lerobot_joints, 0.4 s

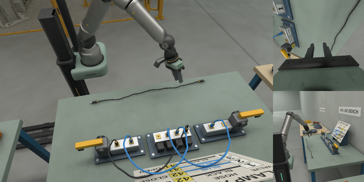R joints 37 30 -1 99 -8 26 -48, 527 -387 139, 30 -31 -90, -23 89 -39, 31. Torso joints 521. Base. Camera 201 -990 821, 9 64 -76, 98 -18 -3
{"j1.pos": 36.6, "j2.pos": 29.6, "j3.pos": -0.5, "j4.pos": 98.8, "j5.pos": -8.3, "j6.pos": 26.4, "j7.pos": -47.5, "grip.pos": 28, "t1.pos": 521.3, "forward.pos": 0.0, "left.pos": 0.0, "turn_left.pos": 0.0}

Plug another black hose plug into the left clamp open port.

{"j1.pos": 36.6, "j2.pos": 41.0, "j3.pos": 6.4, "j4.pos": 82.8, "j5.pos": 5.2, "j6.pos": 34.6, "j7.pos": -38.4, "grip.pos": 28, "t1.pos": 521.2, "forward.pos": -0.2, "left.pos": 0.0, "turn_left.pos": 0.0}
